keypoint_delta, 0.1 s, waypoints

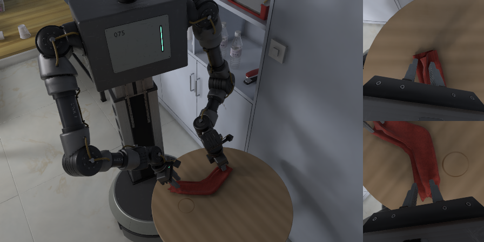R -56 1164 794, 48 88 -3, -5 0 -100, 30. L 148 1165 881, 27 96 12, 39 0 -92, 30. Base. Camera 1818, -2 70 71, 100 3 0

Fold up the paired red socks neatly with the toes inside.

R496500503503498505502499496 L499499504498501500498501500 B500500500
